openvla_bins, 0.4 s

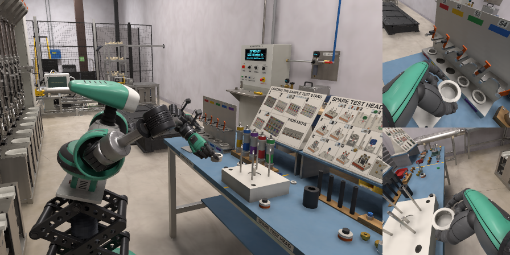R 108 123 1310, 73 64 24, 9 25 -96, 35, tips 15 12 125, 14 79 125, 6 45 63, -10 42 56, -22 41 51. L 47 -3 1838, 73 66 17, 1 24 -97, 34, tips 15 -13 124, 15 -79 125, 6 -45 63, -10 -42 56, -22 -42 51. Base. Camera 1407, 0 -97 -25

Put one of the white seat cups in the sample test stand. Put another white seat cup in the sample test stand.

128 128 128 128 128 128 53 128 128 128 128 128 128 128 128 128 128 128 128 128 128 128 128 128 128 128 128 128 50 129 128 128 128 128 128 128 128 128 128 127 127 128 128 128 132 173 145
